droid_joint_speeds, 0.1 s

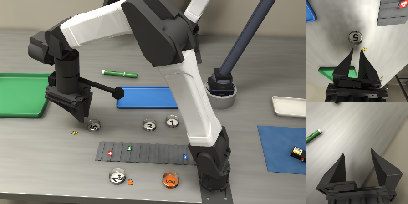R joints -20 -25 141 31 67 116, 366 -302 120, 60 20 -77, 66 -67 34, 75. L joints 27 25 91 55 91 7, 393 126 43, 15 -6 -99, 35 94 0, 21. Camera 205 731 617, 0 -76 -65, -100 0 0

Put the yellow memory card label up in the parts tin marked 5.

[0.00, 0.00, 0.00, 0.00, 0.00, 0.00, 0.00, -0.23, 0.55, -0.61, 0.47, -0.04, -0.32, 0.73]
